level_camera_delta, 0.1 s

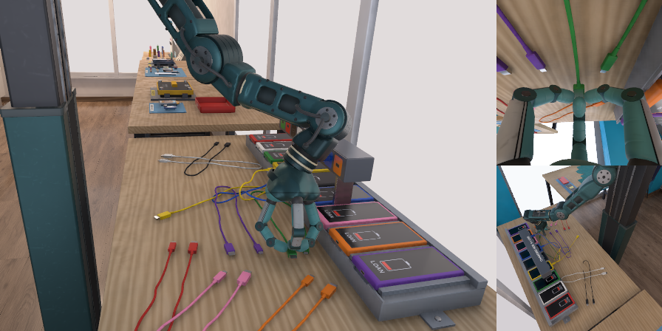R 95 383 569, 3 90 -44, 90 -22 -38, 8, tips 0 -17 137, 15 9 136, 2 -1 131. Base. Camera 412, 2 36 93, 100 -4 0

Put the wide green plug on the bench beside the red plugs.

R500494500500500500492t500516489i481489484m511494489
